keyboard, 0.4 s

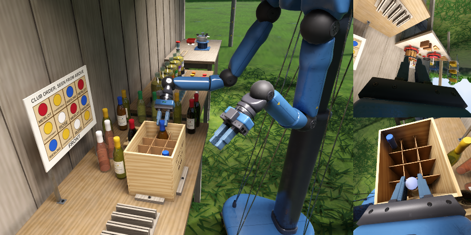R -84 647 1147, -15 71 -69, -98 0 21, 29. L 122 469 699, -68 62 -39, 51 0 -86, 20. Base. Camera 922, -1 47 88, 100 2 0

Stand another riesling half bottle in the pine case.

R> d1 f33 x12
